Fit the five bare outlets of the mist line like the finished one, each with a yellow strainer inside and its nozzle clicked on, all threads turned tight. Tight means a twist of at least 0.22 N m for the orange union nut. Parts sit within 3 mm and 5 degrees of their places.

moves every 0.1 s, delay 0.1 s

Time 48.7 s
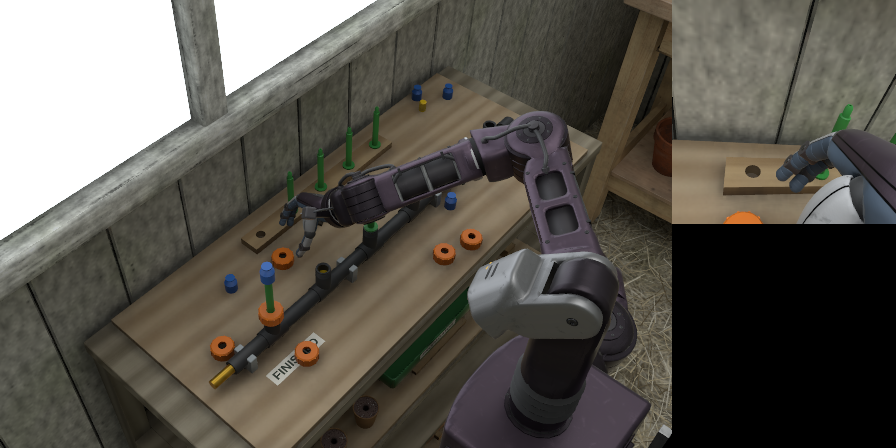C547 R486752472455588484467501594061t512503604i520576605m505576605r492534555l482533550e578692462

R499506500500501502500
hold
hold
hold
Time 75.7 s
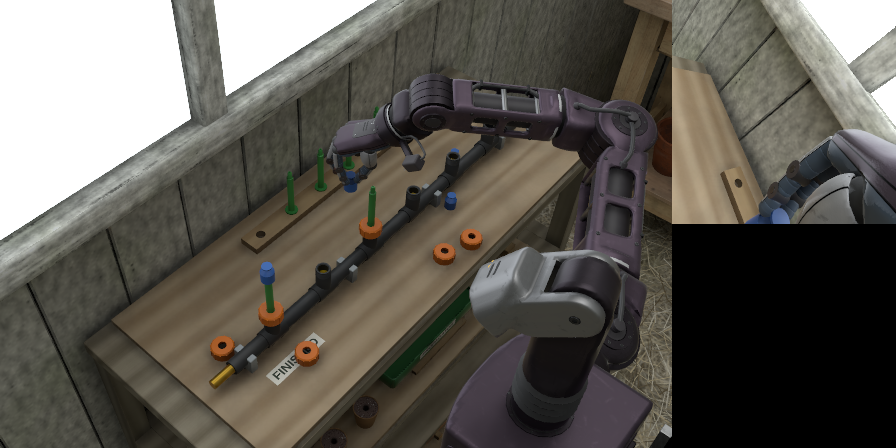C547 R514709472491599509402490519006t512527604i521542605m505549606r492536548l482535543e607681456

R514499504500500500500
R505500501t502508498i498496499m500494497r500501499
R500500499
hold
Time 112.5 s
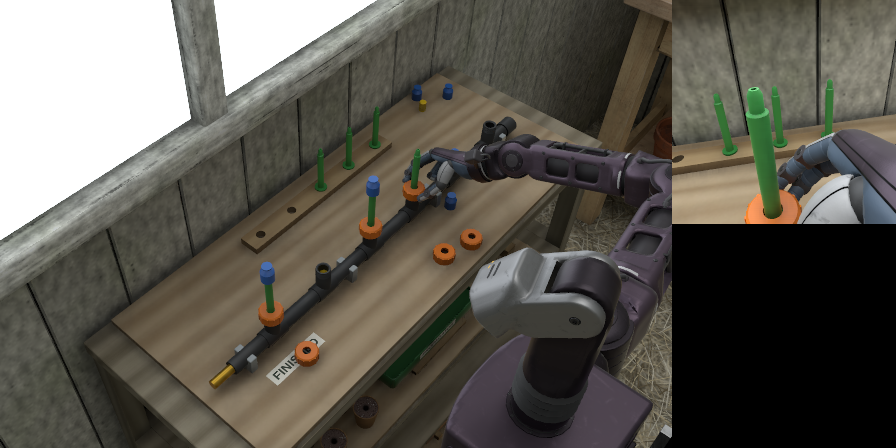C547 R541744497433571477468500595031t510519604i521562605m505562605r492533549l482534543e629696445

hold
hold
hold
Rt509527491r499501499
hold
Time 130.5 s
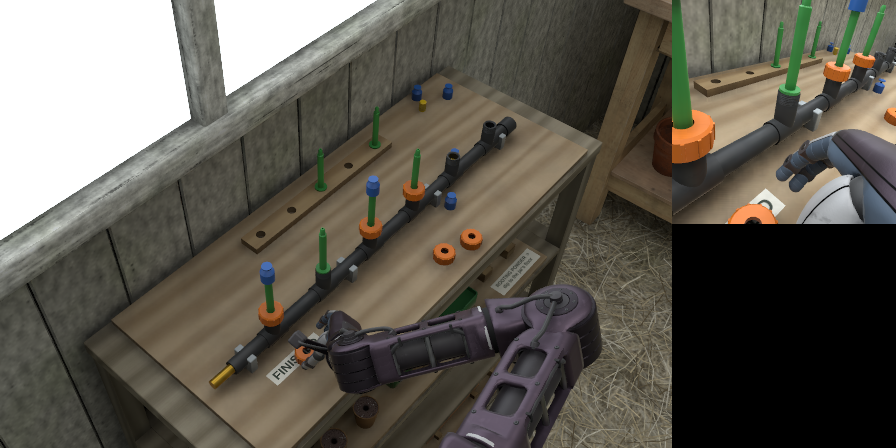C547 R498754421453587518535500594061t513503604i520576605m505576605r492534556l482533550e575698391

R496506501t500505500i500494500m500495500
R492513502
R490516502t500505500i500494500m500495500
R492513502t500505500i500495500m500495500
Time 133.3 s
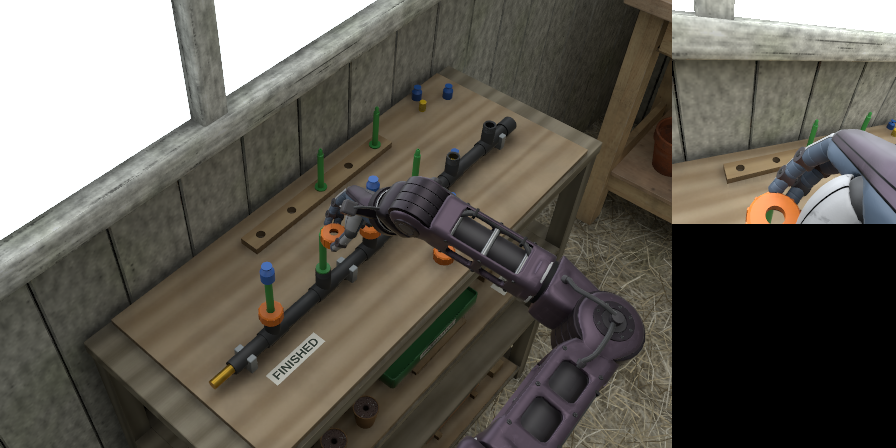C547 R504713447450586493488501599032t513515605i520560605m505560605r492535548l482535543e580693387

R488504513
hold
hold
R500500499
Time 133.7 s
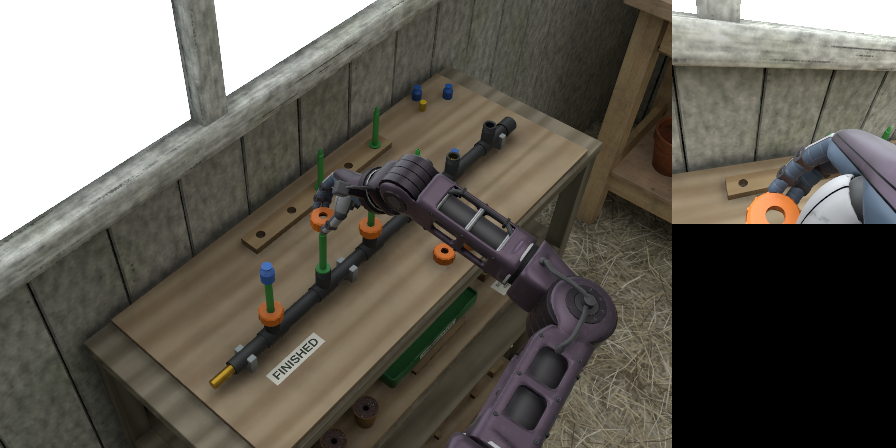C547 R500714452450587492484500599032t513515605i520560605m505560605r491535547l482535543e576693389

hold
hold
R499509499
R498519498
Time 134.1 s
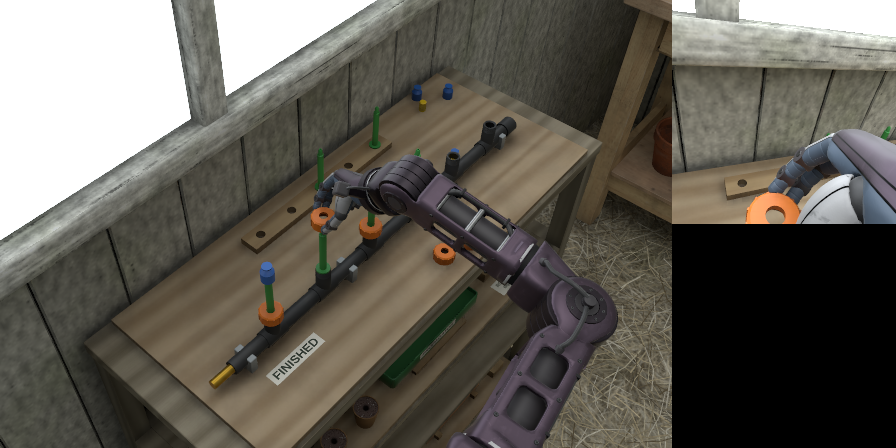C547 R501715452450586492484500599032t513515605i520560605m505560605r491535547l482535543e576693389

R499527498
R499529499
R500531499
R499532499
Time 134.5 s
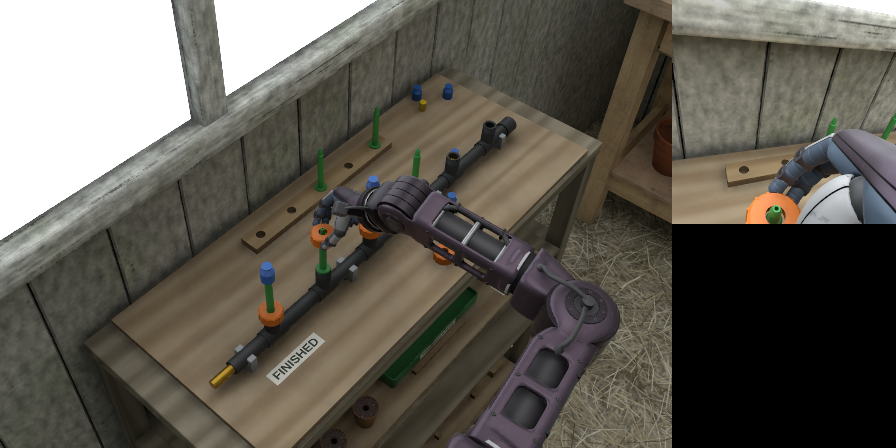C547 R500727452450587492484500599032t513515605i520560605m505560605r491535547l482535543e577694389

R499533499
R499532499
R500528499
R500521499
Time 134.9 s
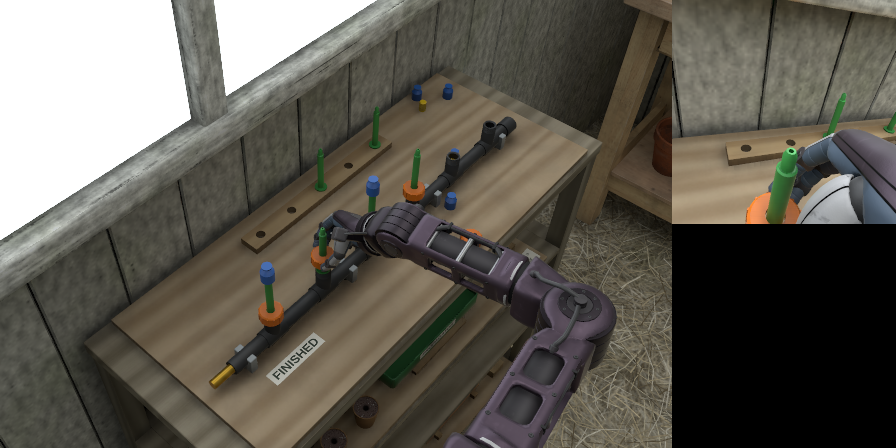C547 R500739452450586492484500599032t513515605i520560605m505560605r491535547l482535543e577695389

R500511499
R499503499
hold
hold
Rt502516497i498491498m501493499r500501500
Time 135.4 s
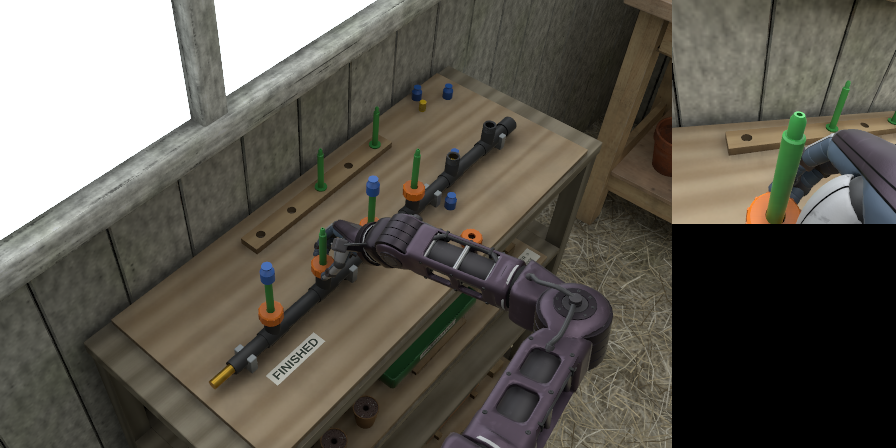C547 R500742452451587492484500599032t513515605i520560605m506561605r491536547l482535543e577696389

hold
R499499498
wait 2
R497501497499500507500t501512498i499493499m500495499
R496502497497500514500t500504500i500498500m500498500
R494503496497500519500t500499500i500501500m500501500
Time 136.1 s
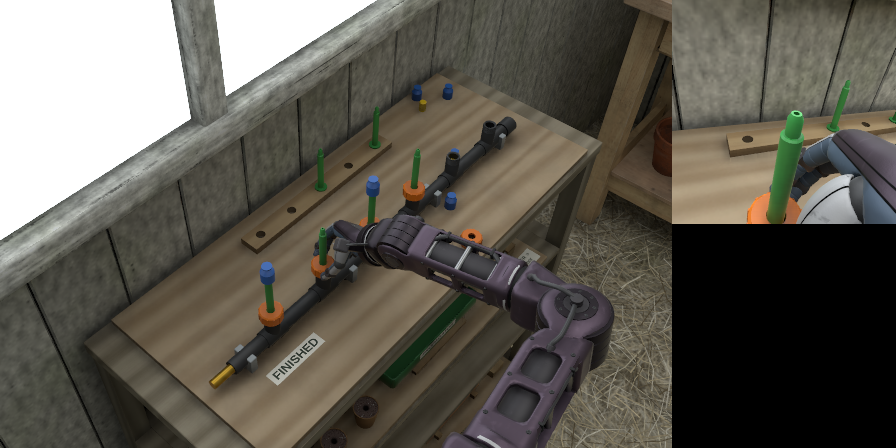C547 R500742452444582491484500599033t512516604i519561606m506562606r491536547l482535543e578696388

R492503495497500518500t501496500i500503500m500503500
R491502488498500513500t501495500i500504500m500502500
R494500482t501497500
R502499486t500499500
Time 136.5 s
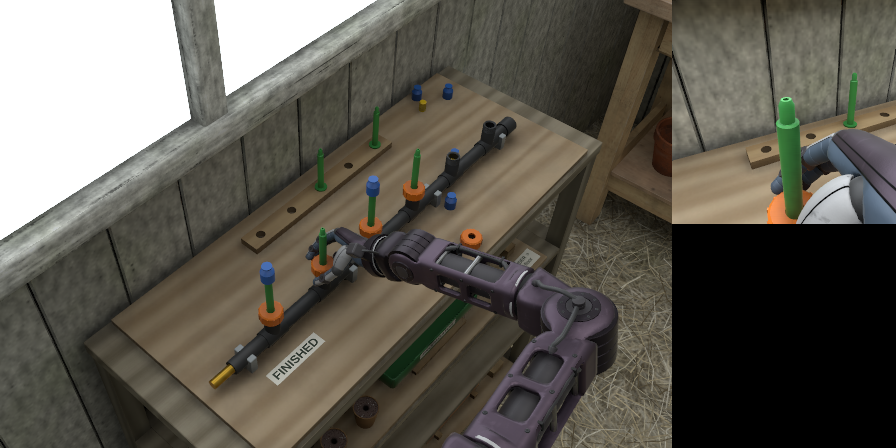C547 R497743449430571489485500599042t513512605i520564606m506569606r491536548l482535543e580696387

R510500494m500496499
R516500499m499491498
R522500500i499496499m499489497
R526500498i498494499m498486497
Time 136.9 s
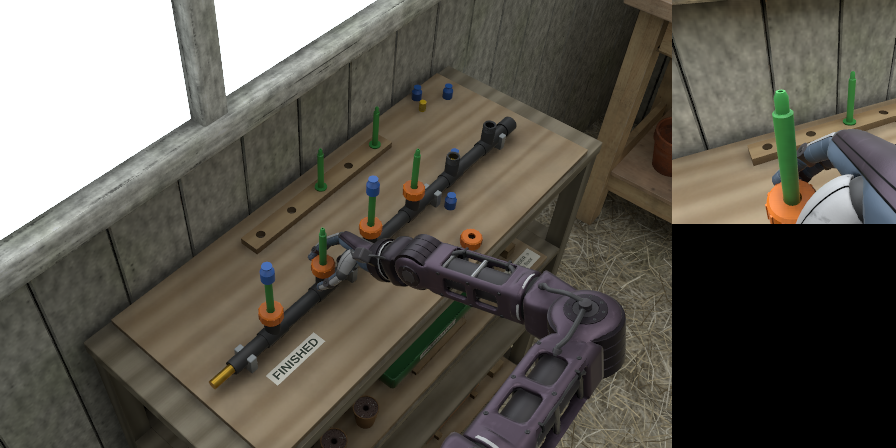C547 R501743449430570488484500599049t513512605i521572606m507575607r491536547l482535543e582695385

R524499498i497490499m499484497
R510499513i498486499m499486497
R494499530i499487499m500495499
R483500526i500497500m500505501r500499501l500500501
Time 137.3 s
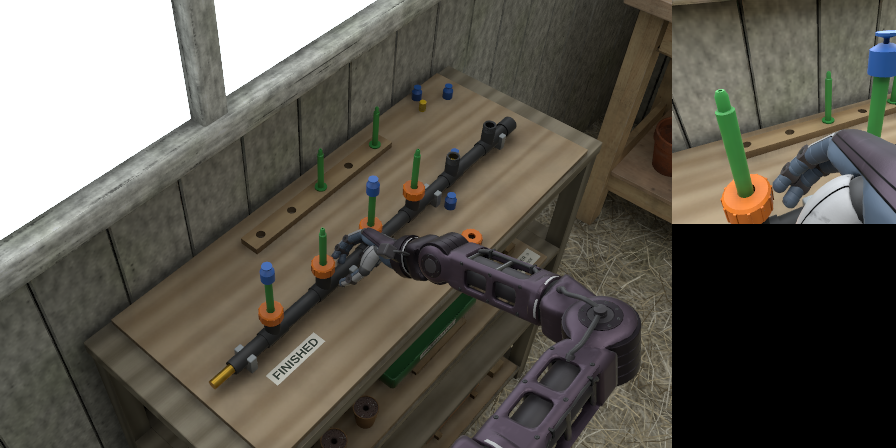C547 R507743454430570489484500599036t513512605i519561604m506558603r491536547l482535543e581695386

R482501509t500501500i501503501m500507502r500499503l500499503
R482499496i501505501r500500503l500499502
R479500494t504506500r500500503
R476501499t505508500l500500501
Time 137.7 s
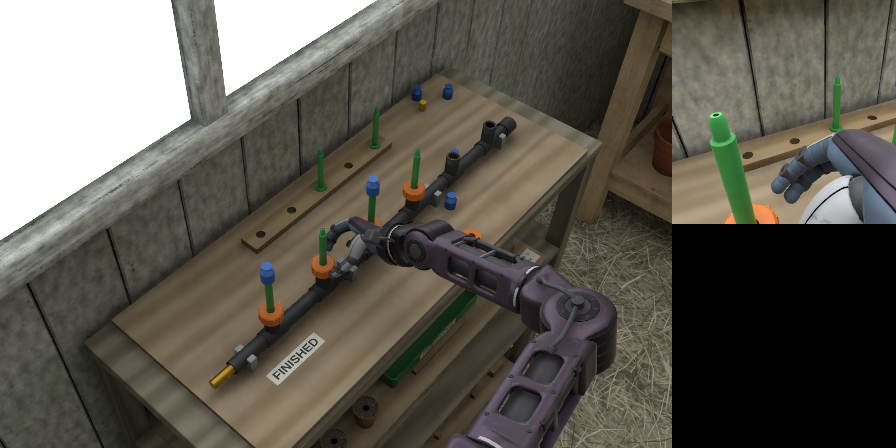C547 R501743455430570488484501599048t508504604i520564605m506565605r491536550l482534545e578697389

R478501499t506512500i500501500
R488501484t505514500r500499501l500500501
R500500469t504515500l500500501
R510500472t502509500l500500501
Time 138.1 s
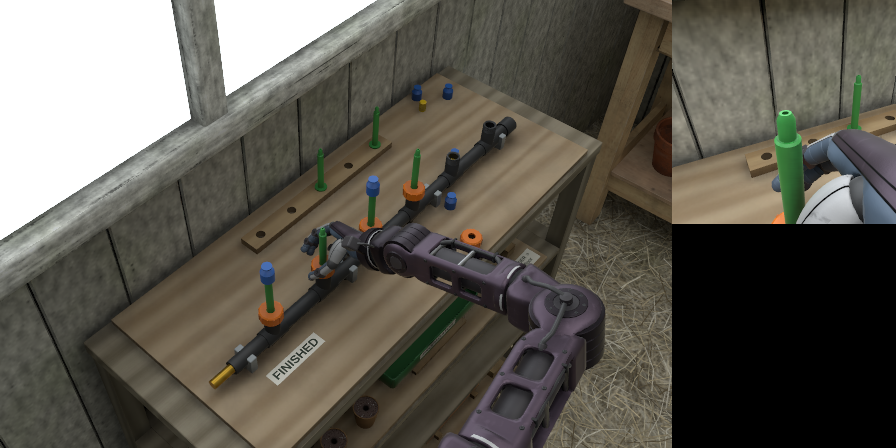C547 R497743451430571489484500599037t514516604i520565605m506565605r491535551l481534546e579696388

R513499486t499499500r500499501
R517500498t498495500r500499501l501500501
R522500500m499490498
R526500497i499495499m498489498
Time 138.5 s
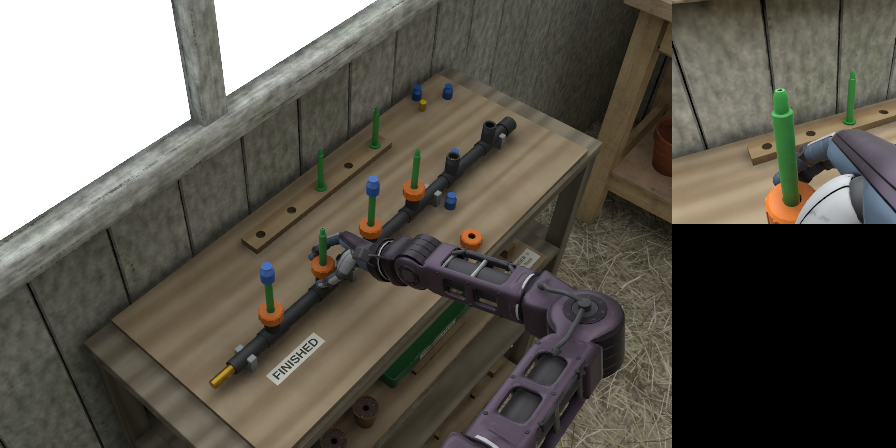C547 R501743449430570488484500599046t514514604i521572606m507574606r492534553l482534547e582695385

R524499497i499491499m498487498l500499501
R510499513i499488499m499489498
R494499530i499488500m500498500
R484500526i500496500m501503501
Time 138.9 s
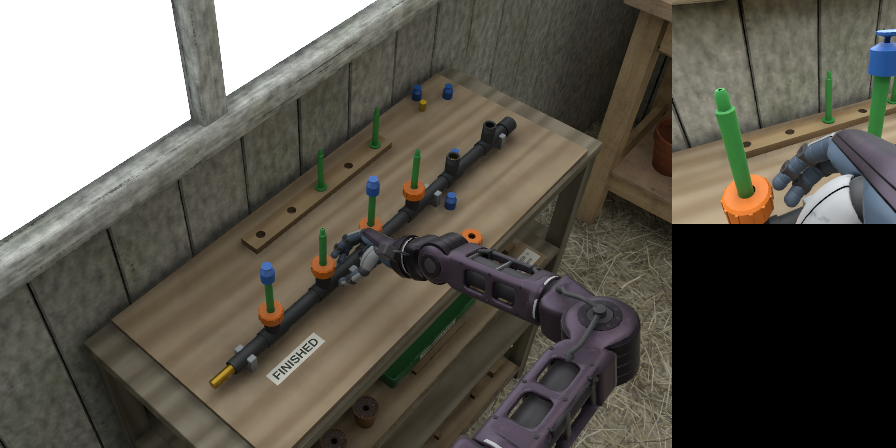C547 R507743454430570489484500599036t513513604i520563605m505561604r492534553l482533548e581696386

R482501508i500502500m501504501r500500501l500500501
R482500496i500504500r500500502
R479501494t503506500m500502500
R476502498t504508501
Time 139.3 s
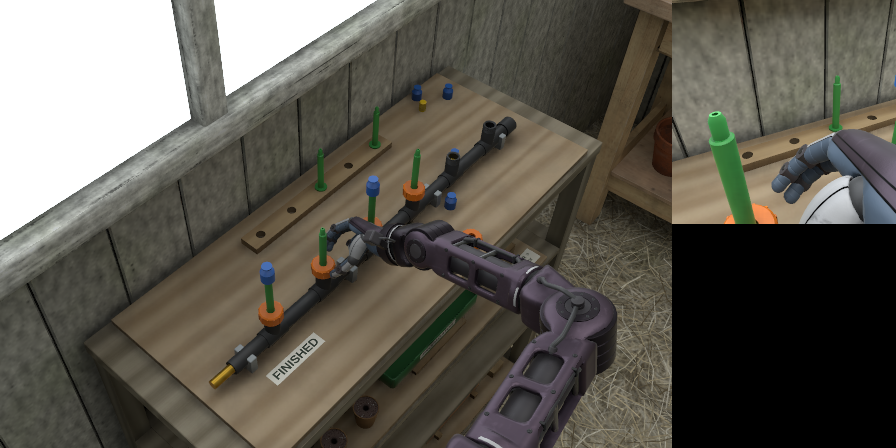C547 R501743455430571488484501599048t509505604i520565605m506565605r492534554l482533549e577697389

R478502499t505512501
R487501485t505514500
R499500469t503515500
R508500471t502511499
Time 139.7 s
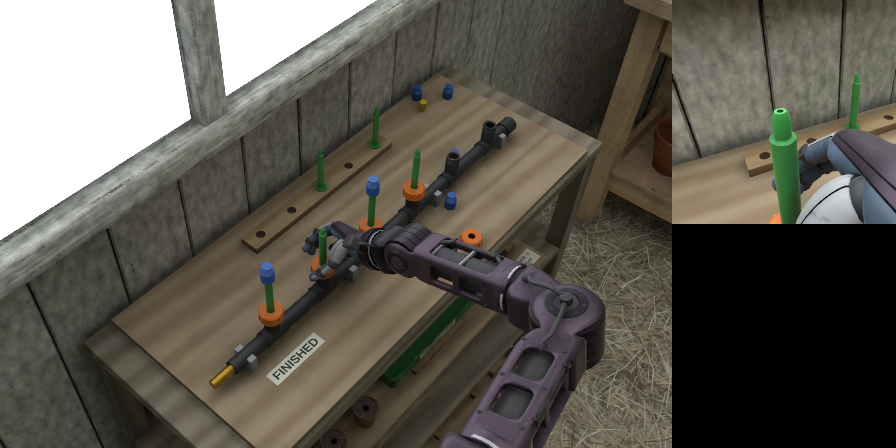C547 R497743451430571489484500599038t514515604i520566605m506566605r492535554l482533549e579696388

R512500485t499500500
R516500498t498496500m499494499
R522500500t498494501m499490499
R526499497t499496500i499495500m499488498
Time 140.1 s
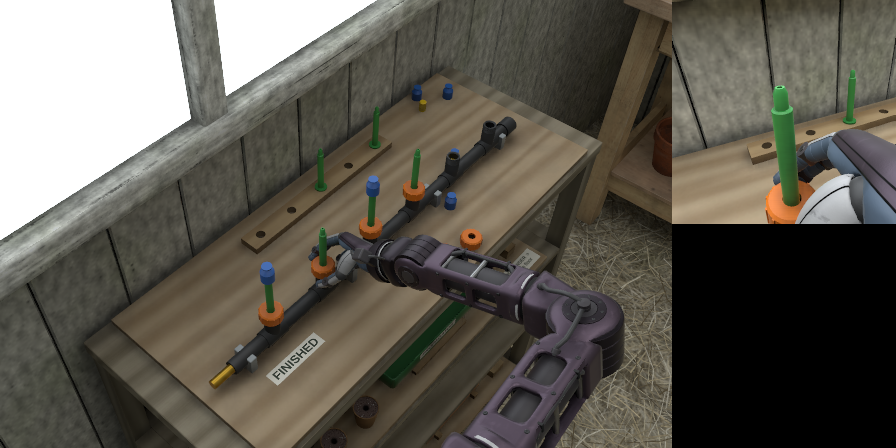C547 R501744449430570488484500599045t513515604i521572605m506574606r492534555l482533549e582695385

R524499495i499491500m499487498
R511499502i499488500m499489498
R497499511i499488500m500498500
R492499512i500491499m500503501
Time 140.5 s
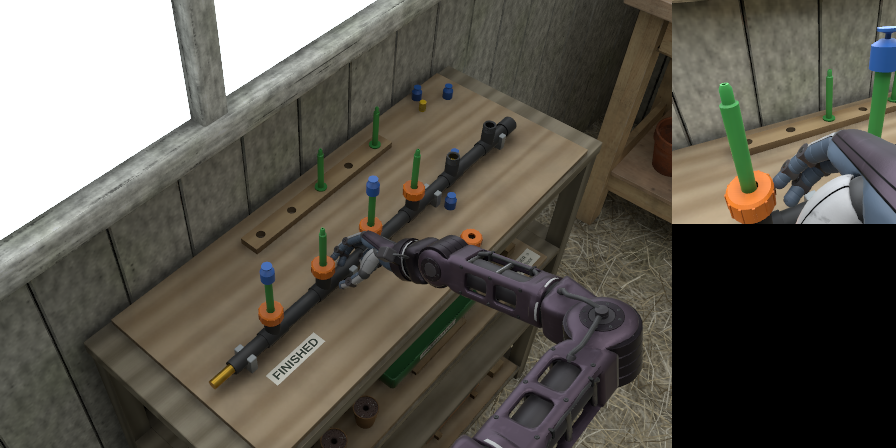C547 R507743451430570489484500599037t513513604i519564605m505561604r492534555l482533549e583695384

Rm500505501
Ri500499500
R500499498i500505500l501500501
Ri500506501
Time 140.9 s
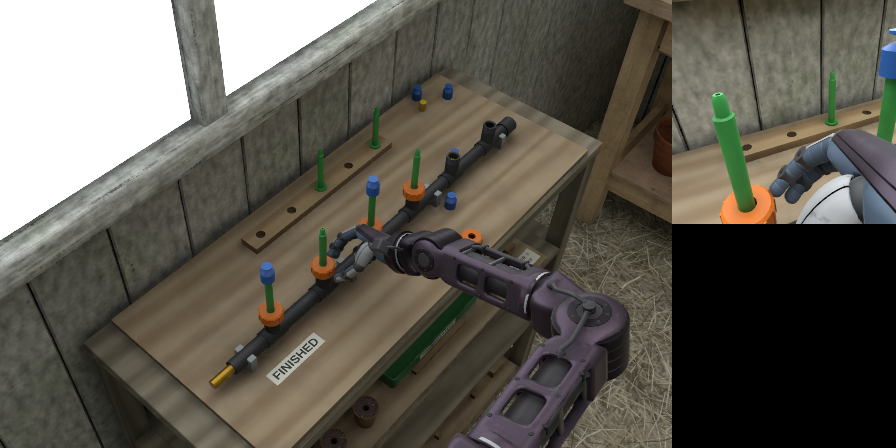C547 R506743453430570489484500599038t513513604i520561605m505566605r492534555l482533549e582695385

R498500505
R497501515
R494500516
R489500506
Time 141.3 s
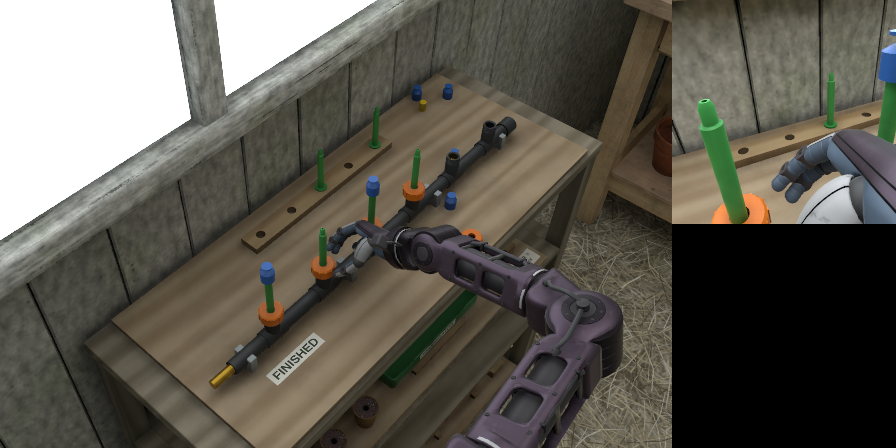C547 R505744457430570488484500599042t513511604i520566606m505566605r492534555l482533550e579696388

R484499497
R480500494t502505500
R476501496t505506501
R475501500t507510501
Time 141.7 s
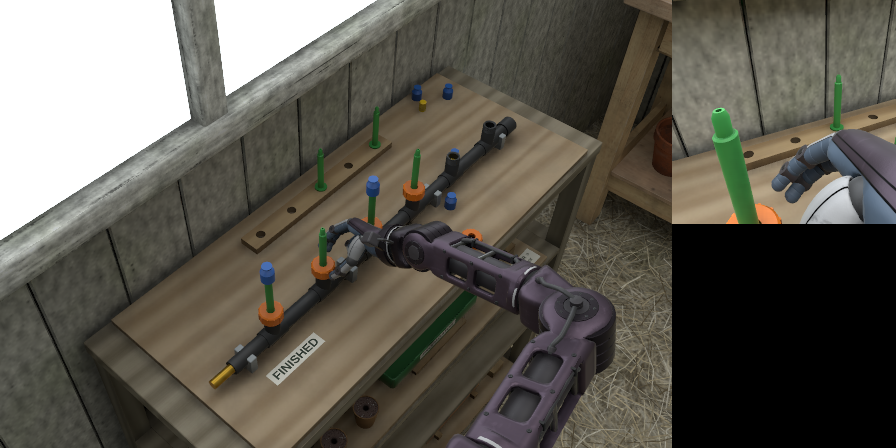C547 R500743455430571488484501599050t508503604i520566606m505566605r492534555l482533550e577697389

R481501493t507514501
R493500475t505516500
R505500469t503515500r500500501
R510500478t501506499
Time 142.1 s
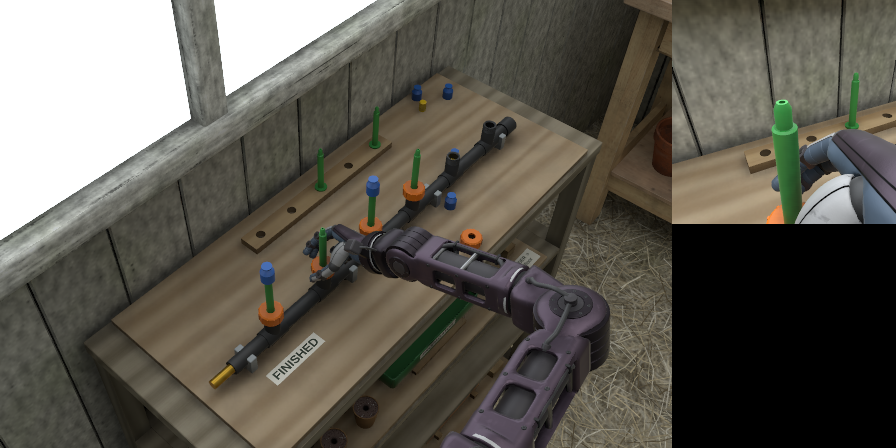C547 R497744450430570489484500599037t515517605i520566606m505568605r492534555l482533550e579696387

R514500493t498497500
R519501500500500499500t497494500m500491499
R525500499i500496499m499489498
R526500495t499497500i499494499m499488498
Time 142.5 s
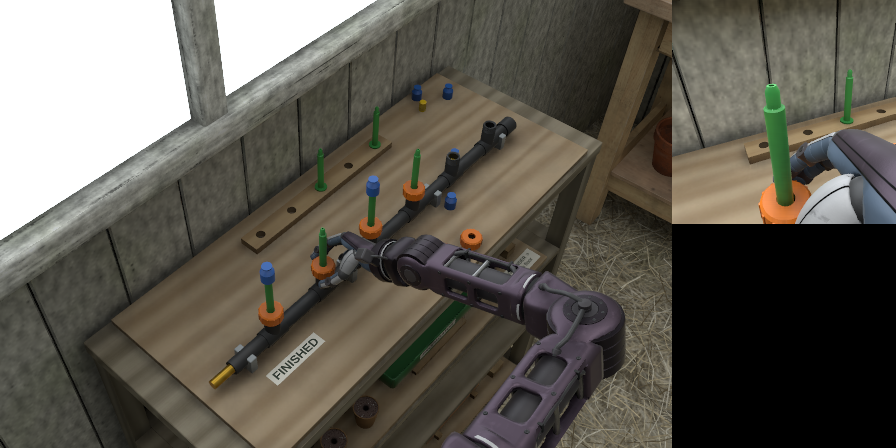C547 R502744450430571489484500599046t513515604i521573606m506573606r492534556l482533550e583695384

R517499504i498490499m499488498
R501499524i498488499
R488499530i499491499m500501500
R482501517i500500501m500504501
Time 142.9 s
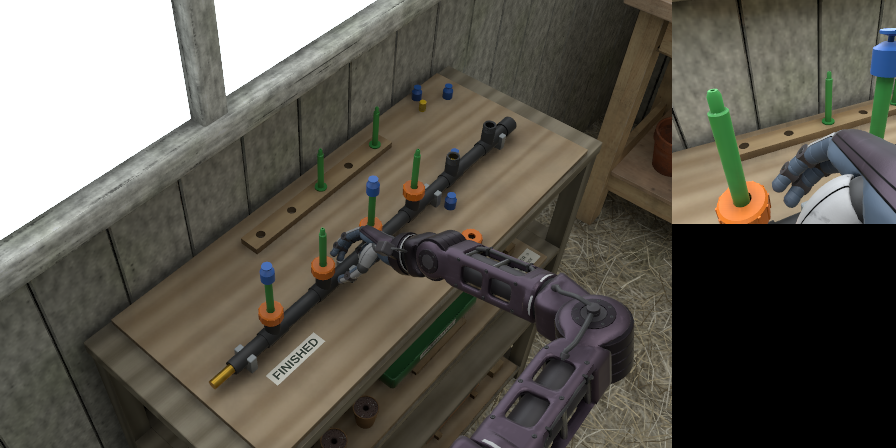C547 R506744456430571489484500599036t513513604i519562604m505561604r492534556l482533550e580696387

R483500501i501503501
R481500494
R477501496t505506500
R475502500t507509501i500501500
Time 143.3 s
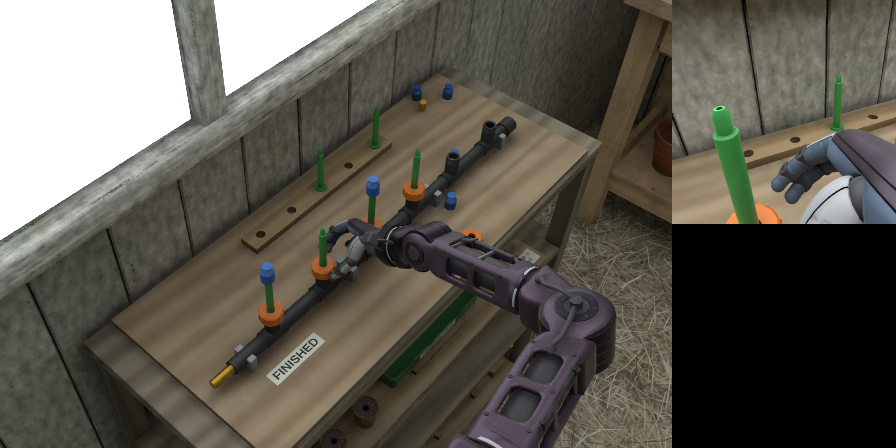C547 R500744455431571488484500599049t508504604i520565605m505565605r492534556l482533550e577697389

R481501493t507513501
R493500475t505516500
R505499469t503514499
R510499477t501507499
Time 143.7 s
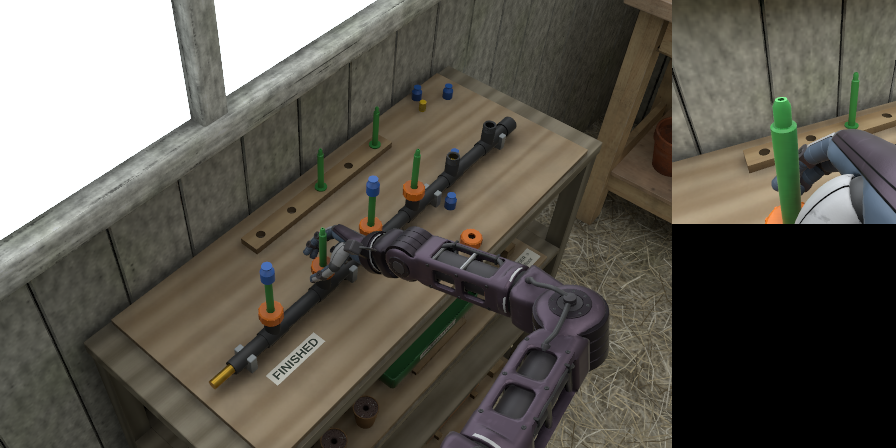C547 R497744450430571489484500599037t515517604i520566605m505567606r492534555l482533550e579696387

R514499493t498498500
R519500500t497495501m500491499
R524500499t498494500i499496499m500489498
R526500495i499494500m499488498
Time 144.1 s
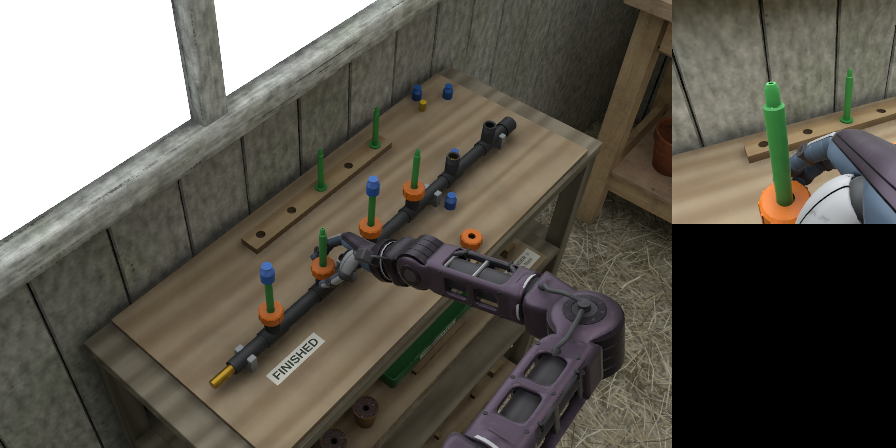C547 R502744450430571489484500599045t513515605i521573605m506572606r492534556l482533550e582695385

R518499498i498490500m499488498
R503499507i499488499
R494499513i499489499m500501500
R493500510m500504500
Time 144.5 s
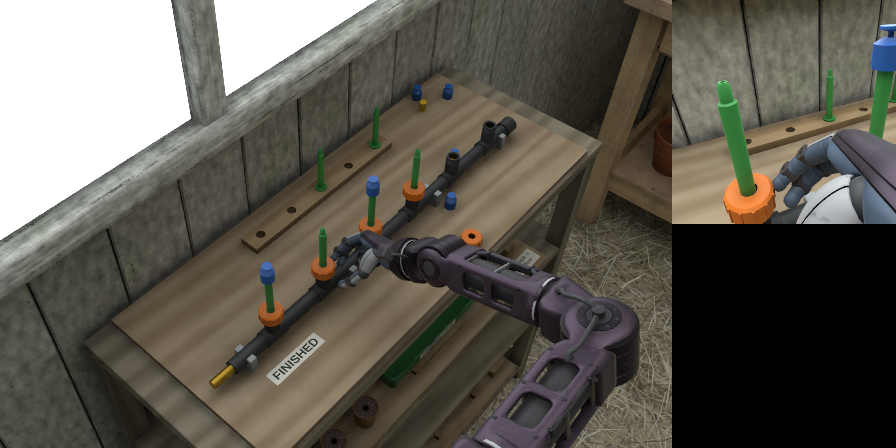C547 R507744452430571489484500599036t513513604i519562605m505561604r492534556l482533550e582695385

Ri500500501m500504501
Ri500504501
Ri501505501
R499499500
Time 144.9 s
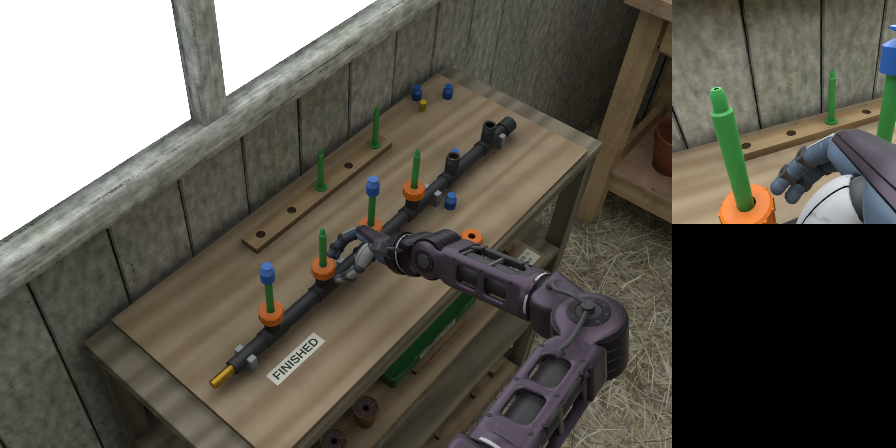C547 R506744453430571489484500599039t513513604i520564606m505565605r492534556l482533550e582696385

R498499509
R496499517
R491499512
R486500500
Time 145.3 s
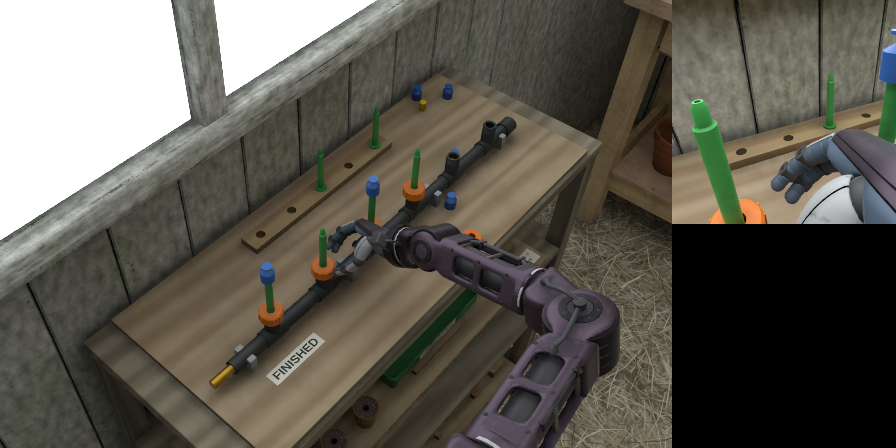C547 R505744458430571488484500599043t512510604i520565606m505565605r492534556l482533550e578696388

R482500494t501504501
R478501494
R475502498t506507501
R477502499t507512501
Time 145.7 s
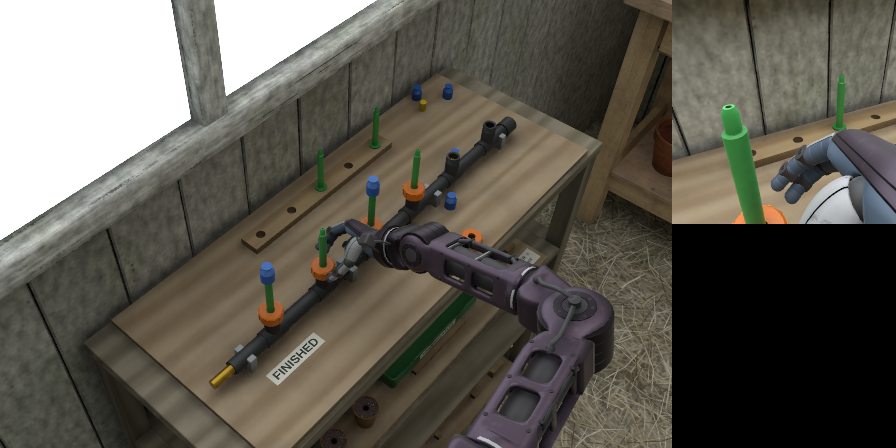C547 R499744455431571488484500599050t509503604i520565606m505565605r492534556l482533550e576697389

R488501484t506515500
R499500469t504517500
R508499471t502512499
R512499485t499501500
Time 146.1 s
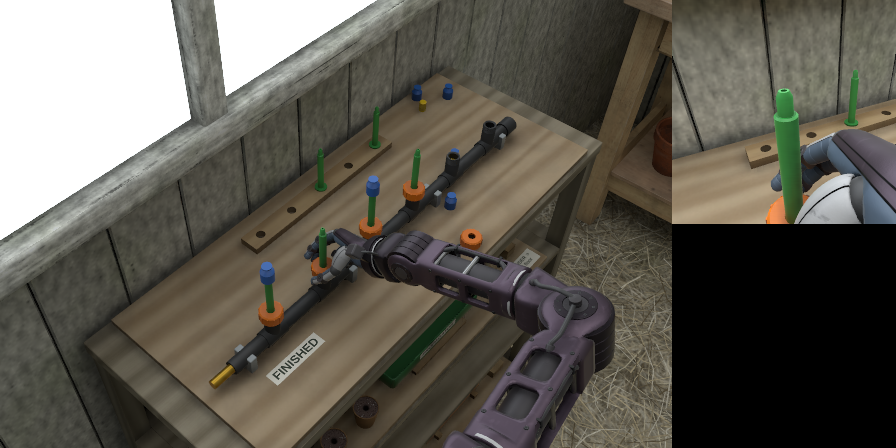C547 R498744449430571489484500599037t515519604i520566606m505572606r492534556l482533550e580696387

R516500497t498495500
R522500500i499497499m500490498
R526500498t498495500m500488498
R525500498i497492499m500486497
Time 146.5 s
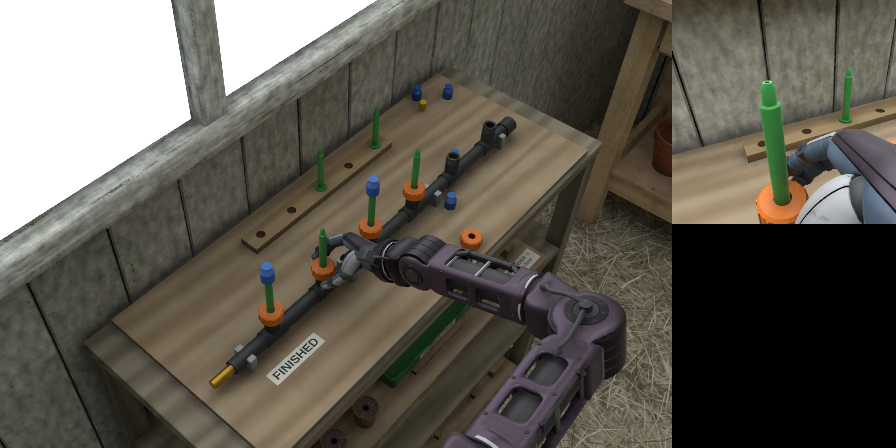C547 R503744449430571488483500599047t513514605i522574605m506573606r492534556l482533550e583695384

R513499513t499499500i497488499m499486497
R496498530i498488499m499494498
R485499527i500496500m500503501
R484501510i501502501m500505502
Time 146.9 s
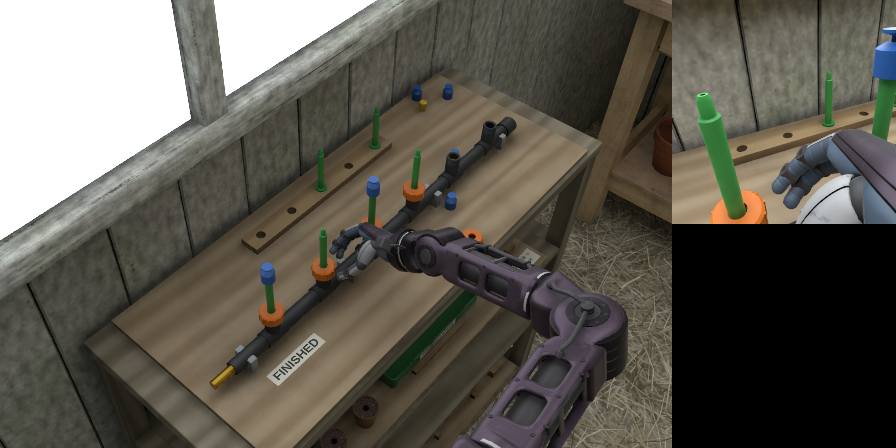C547 R505744457430571488484500599038t511511605i519562604m505561604r492534556l482533550e579696388

R485500496m500505502
R483500492t504505500
R486501488t507505501i500501500m500501500
R491501484t510505501i500501500
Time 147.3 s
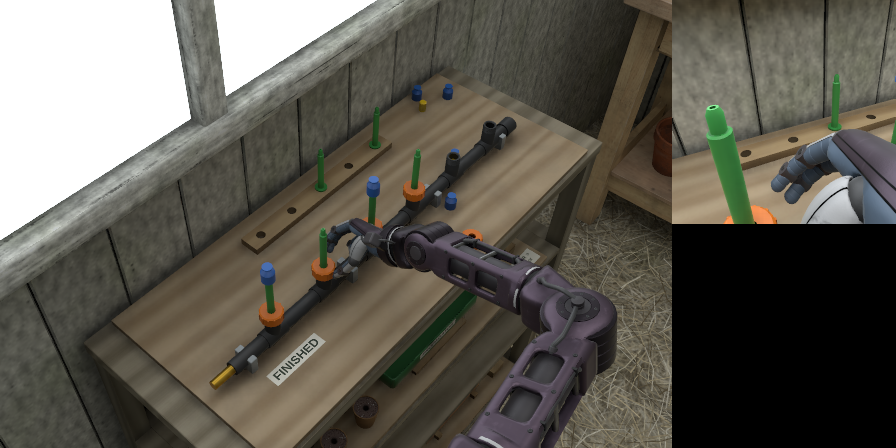C547 R503744455431571489484500599041t503511603i520565606m505565606r492534556l482533550e578696388

R494501487t514504502
R498500493t510506500
Rt506504500
R500500499t503503500
